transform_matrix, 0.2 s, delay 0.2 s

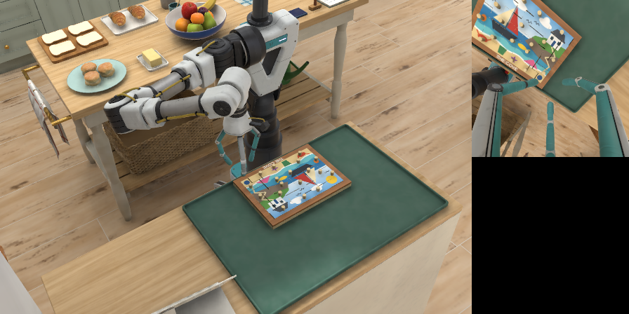R 391 -339 148, 0 0 -100, 11 -99 0, 60, tips 0 -37 200, 31 18 199, -31 18 199. Base. Camera 1322 -860 1193, -64 35 -69, 53 84 -7
matrix: 0.994 0.111 0.000 0.391 0.111 -0.994 0.000 -0.339 0.000 0.000 -1.000 0.148; gripper: 0.060; thumb: 0.000 -0.037 0.200; index: 0.031 0.018 0.199; middle: -0.031 0.018 0.199
base: 0.000 0.000 0.000

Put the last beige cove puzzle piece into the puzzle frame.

matrix: 0.995 0.103 -0.001 0.391 0.103 -0.995 0.001 -0.341 -0.001 -0.001 -1.000 0.152
